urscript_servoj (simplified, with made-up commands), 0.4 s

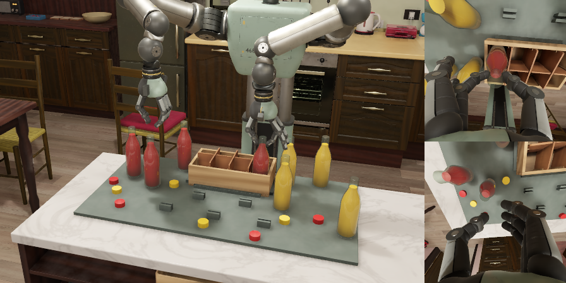R joints 122 45 -125 100 -76 20 53, 540 -301 271, -1 0 -100, 4 100 0, 22, tips 0 -21 144, 23 19 146, 0 19 146, -23 19 146. L joints 114 14 -118 113 -63 13 -86, 449 51 198, 1 4 -100, -3 -100 -5, 19, tips 0 20 144, 23 -78 145, 0 -17 146, -23 -78 145. Torso joints 853. Base. Camera 1870 228 824, -89 -22 -41, -25 97 1
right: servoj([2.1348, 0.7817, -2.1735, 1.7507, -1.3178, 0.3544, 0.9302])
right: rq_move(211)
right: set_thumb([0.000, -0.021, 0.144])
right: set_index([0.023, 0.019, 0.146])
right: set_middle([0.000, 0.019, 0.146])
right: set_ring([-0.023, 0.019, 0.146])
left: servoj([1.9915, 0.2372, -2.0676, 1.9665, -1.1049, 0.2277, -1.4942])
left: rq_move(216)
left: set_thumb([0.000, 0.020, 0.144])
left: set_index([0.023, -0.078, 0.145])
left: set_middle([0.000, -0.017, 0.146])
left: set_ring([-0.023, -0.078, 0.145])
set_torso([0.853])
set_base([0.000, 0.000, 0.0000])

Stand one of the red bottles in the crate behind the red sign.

right: servoj([2.1322, 0.7778, -2.1744, 1.7430, -1.3169, 0.3566, 0.9265])
right: set_thumb([0.000, -0.020, 0.144])
left: servoj([1.9657, 0.2253, -2.0825, 1.9425, -1.0924, 0.2080, -1.5057])
left: rq_move(246)
left: set_thumb([0.000, -0.010, 0.128])
left: set_middle([0.000, 0.026, 0.118])
set_base([0.000, 0.000, -0.0002])
